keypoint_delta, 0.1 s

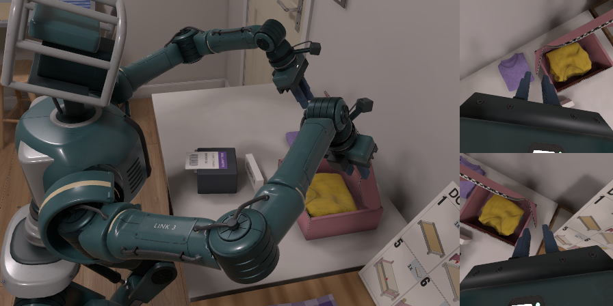R 292 587 705, 50 83 24, 74 -26 -62, 25. L 224 585 992, 54 84 -2, -40 24 -88, 23. Base. Camera 830, 2 61 79, 100 -3 0

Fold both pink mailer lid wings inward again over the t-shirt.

R502503501503499498496501503 L500505499502498502501498502 B500500500
